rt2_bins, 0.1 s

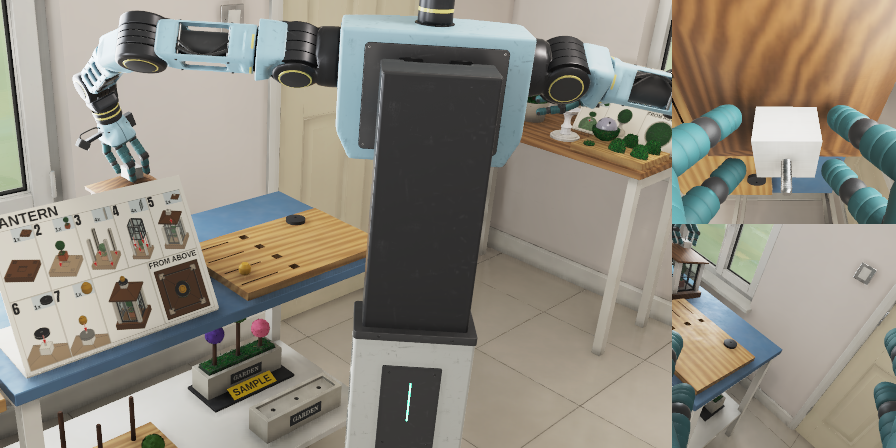R 490 -313 447, 30 95 -12, 88 -22 43, 112, tips 19 -66 131, 19 66 131, -19 66 131, -19 -66 131. L 345 623 239, 24 -24 -94, 71 70 0, 48, tips 19 32 131, 19 -32 131, -19 -32 131, -19 32 131. Base. Camera -1341 139 879, 91 1 -41, 3 -100 5

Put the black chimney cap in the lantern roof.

0 128 128 128 128 128 128 0 128 128 128 128 128 128 128 128 128 128 128 128 129 126 138 130 129 126 140 128 129 128 128 127 128 128 126 128 128 129 128 128 128 128
